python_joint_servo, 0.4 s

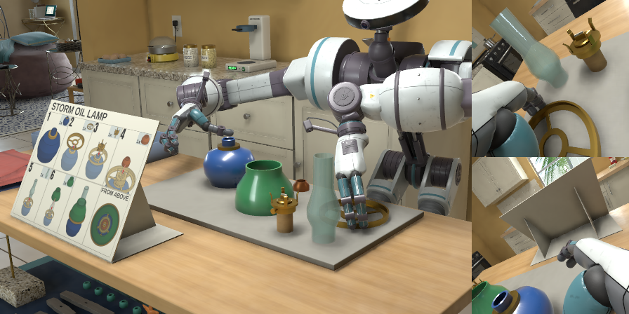R joints 0 73 41 131 -90 33 -116, 615 -325 967, 24 86 -45, 96 -27 0, 119, tips 22 -38 137, 30 152 138, 6 153 139. L joints 136 43 -98 120 59 -101 98, 715 163 886, -4 14 -99, -89 -46 -3, 119, tips 21 27 144, 30 -143 145, 6 -143 146. Torso joints 273. Camera 1973 732 1418, -79 -55 -28, -56 82 -4
right.servo_j([0.003, 1.271, 0.709, 2.285, -1.575, 0.569, -2.022])
right.gripper.move(0.119)
right.move_thumb(0.022, -0.038, 0.137)
right.move_index(0.030, 0.152, 0.138)
right.move_middle(0.006, 0.153, 0.139)
left.servo_j([2.377, 0.759, -1.710, 2.090, 1.035, -1.761, 1.716])
left.gripper.move(0.119)
left.move_thumb(0.021, 0.027, 0.144)
left.move_index(0.030, -0.143, 0.145)
left.move_middle(0.006, -0.143, 0.146)
torso.move(0.273)

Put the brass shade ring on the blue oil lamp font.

right.servo_j([0.001, 1.269, 0.703, 2.284, -1.575, 0.564, -2.027])
right.move_thumb(0.022, -0.038, 0.138)
right.move_index(0.030, 0.153, 0.137)
left.servo_j([2.433, 0.722, -1.652, 2.083, 1.107, -1.787, 1.654])
left.move_thumb(0.021, 0.020, 0.147)
left.move_index(0.030, -0.136, 0.148)
left.move_middle(0.006, -0.141, 0.147)
torso.move(0.275)
